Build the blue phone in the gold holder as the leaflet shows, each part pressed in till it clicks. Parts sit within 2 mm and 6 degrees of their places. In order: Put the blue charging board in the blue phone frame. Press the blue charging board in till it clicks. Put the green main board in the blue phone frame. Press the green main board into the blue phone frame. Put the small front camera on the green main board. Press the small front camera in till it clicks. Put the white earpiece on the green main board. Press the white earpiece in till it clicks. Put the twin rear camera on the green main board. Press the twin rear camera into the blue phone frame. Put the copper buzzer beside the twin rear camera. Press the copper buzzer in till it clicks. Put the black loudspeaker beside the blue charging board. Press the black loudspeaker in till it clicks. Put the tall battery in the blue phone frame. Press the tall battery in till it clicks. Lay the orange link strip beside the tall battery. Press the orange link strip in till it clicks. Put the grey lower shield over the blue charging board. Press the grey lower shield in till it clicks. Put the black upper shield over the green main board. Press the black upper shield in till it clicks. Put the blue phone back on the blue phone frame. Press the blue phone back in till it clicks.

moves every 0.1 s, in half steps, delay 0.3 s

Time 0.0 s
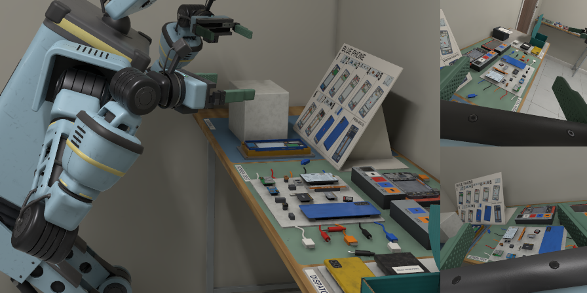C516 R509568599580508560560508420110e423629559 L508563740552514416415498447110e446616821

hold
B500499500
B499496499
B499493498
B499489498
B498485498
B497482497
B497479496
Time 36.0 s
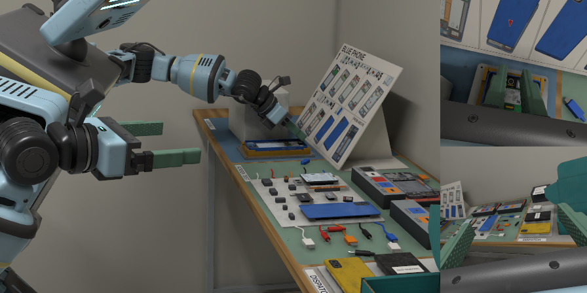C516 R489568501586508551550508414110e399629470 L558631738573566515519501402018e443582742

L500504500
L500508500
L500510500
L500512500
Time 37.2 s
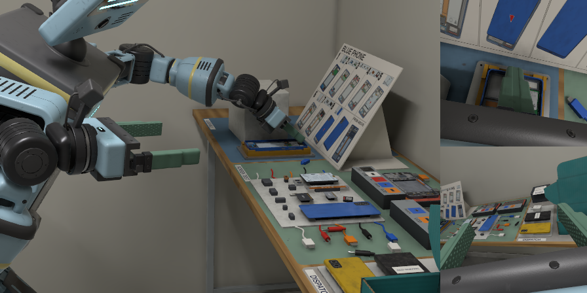C516 R489568501586507551550508414110e399629471 L558634738575565514519499402000e442583742

hold
L498526503
L499514502
L502500501
L503492499
L501480498
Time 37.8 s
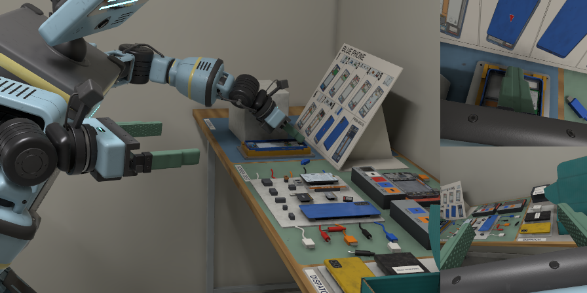C516 R489568501586507551550508414110e399629471 L558634738575565514519500402000e442583742

L498460489
L496448473500504500500
L496456440500518500500
L492474411500532500540
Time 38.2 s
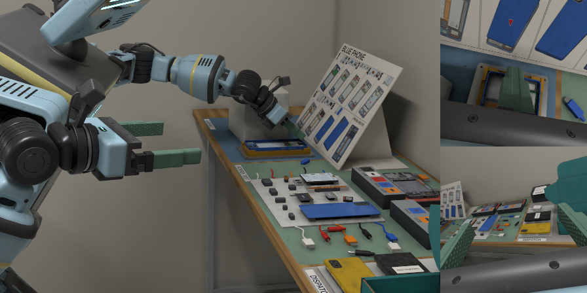C516 R489568501586508551550508414110e399629471 L558631738573566514519500402000e443583742

L489486397500544500500
L488496391500554500500
L490500392500560500500
L489502390498564499500e515494495
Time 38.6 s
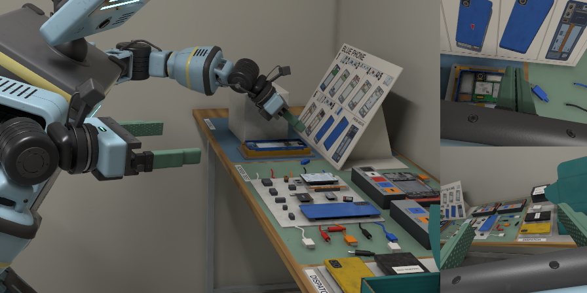C516 R489568501586508551550508414110e399629470 L557622723575566501502500400008e441581743

L488502391498564499500
L487500393500566500500
L485502392500568500500
L486500390498566499500
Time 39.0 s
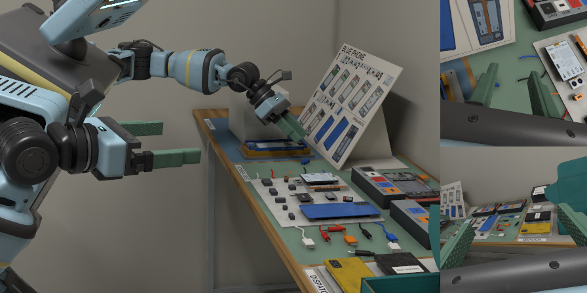C516 R489568501586507551550508414110e399629471 L553622699568566468457500409040e443581742

L486500390498564499500
L487500393500560500500
L487504393500554500500
L486510397500548500500e563508455
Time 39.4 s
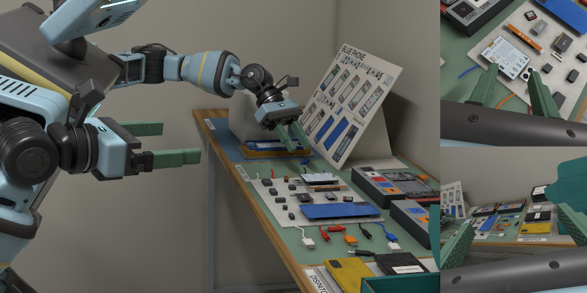C516 R489568501586508551550508414110e399629471 L550622675544566439419500441040e452583738

L487526410500534500500
L491540430500518500500
L495548461
L498540489
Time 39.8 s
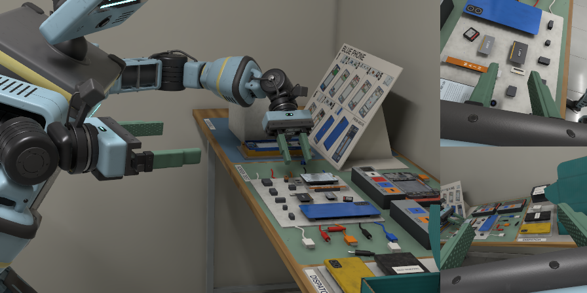C516 R489568501586508550550508414110e399629471 L547624652518566427403500476040e467586729

L500524500
L502508501
hold
hold
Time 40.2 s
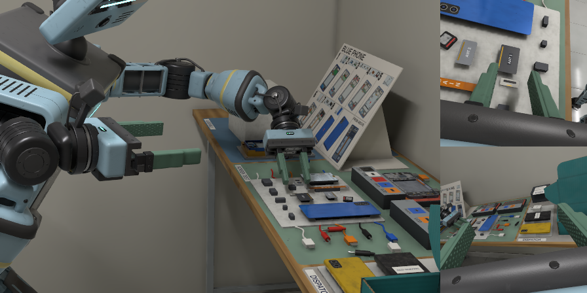C516 R489568501586508551550508414110e399629471 L545633645514566426402500481040e471590724

L498508499499502497500
L498518499
L499520497
L499518497
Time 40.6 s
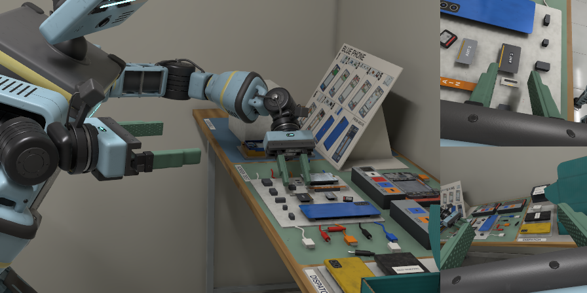C516 R489568501586508551550508414110e399629471 L546633645514565426402500481040e471590724

L498514499
L500508500
L500504500498500499500
hold
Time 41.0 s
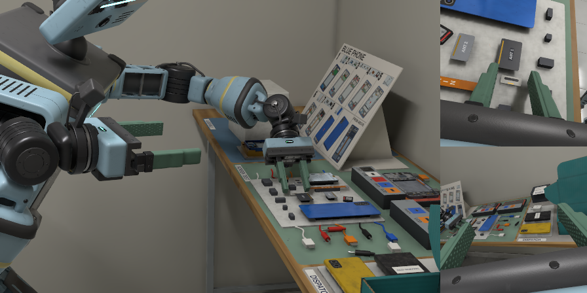C516 R489568501586508551550508414110e399629471 L545637644514565425402501482040e471592724

hold
L500498500500500500495
hold
L500500500500500500495
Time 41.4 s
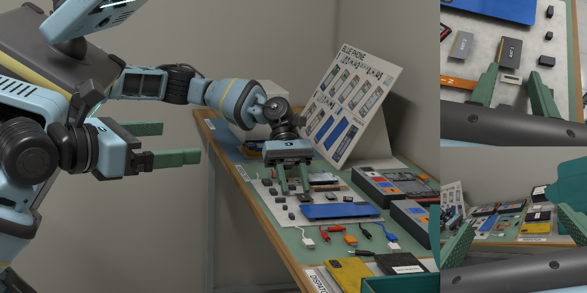C516 R489568501586508551550508414110e399629471 L545638644515565425402501482040e471593724

hold
L500500500500500500495
hold
L500500500500500500495
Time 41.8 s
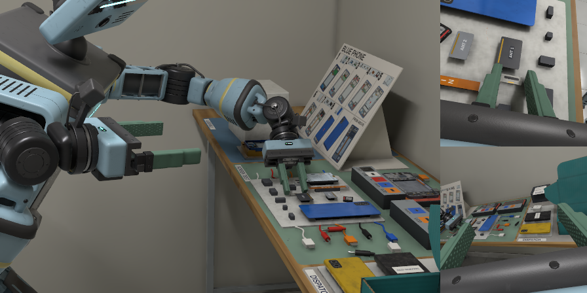C516 R489568501586508551550508414110e399629471 L545638644515565425402501482031e471593724

hold
L500500500500500500495
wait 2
L502474501
L503446507500496500500
L505432532500484500500
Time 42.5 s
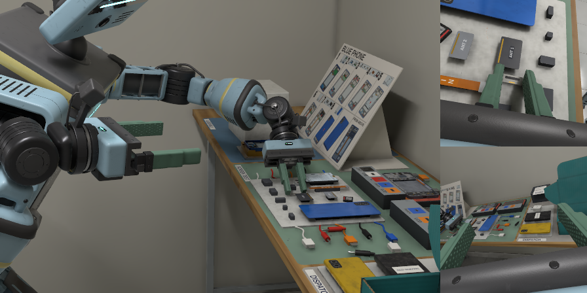C516 R489568501586508551550508414110e399629471 L545638644515565425402501482026e471593724

L508434560500470500500e461460537
L511454584500458500500e447460544
L516478599502448501500e441474542
L517492605499442502500e436486539
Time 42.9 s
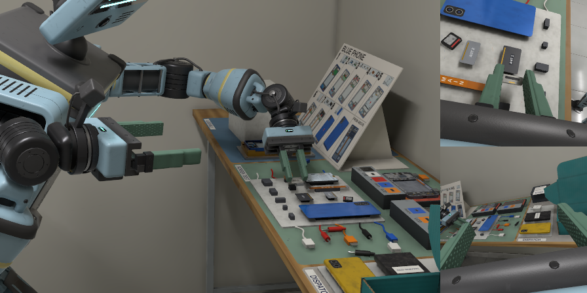C516 R489568501586508551550508414110e399629471 L546629647519565426403501476026e469589726

L518498608500438500500
L515502608500434500500
L516500606499434502500
L516498606499434502500
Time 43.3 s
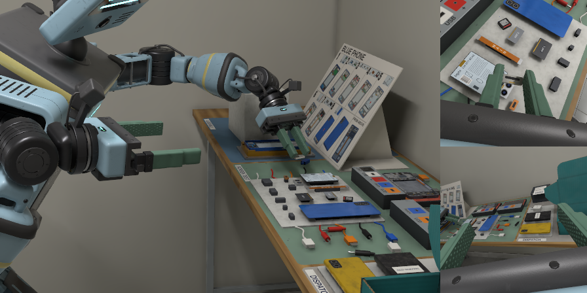C516 R489568501586507551550508414110e399629471 L550622668544565438418501442026e456582736

L516502606502432501500
L517500609500434500500
L515500611500438500500
L514502610500444500500e499494502
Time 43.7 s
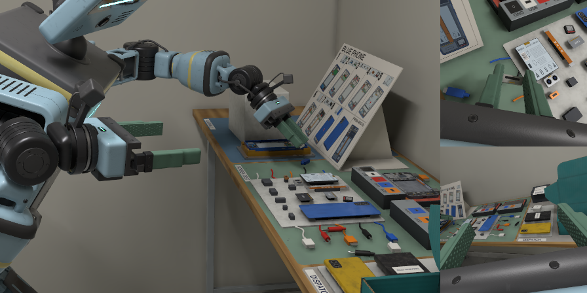C516 R489568501586507551550508414110e399629471 L553622691568565466456500410026e446581741

L513506607500450500500
L511516596500466500500
L509530578499480502500
L506538549
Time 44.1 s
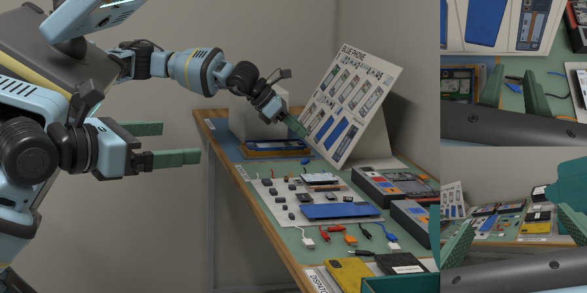C516 R489568501586508551550508414110e399629471 L557622715576565500501500400026e443580742

L502538518
L501524503
hold
hold
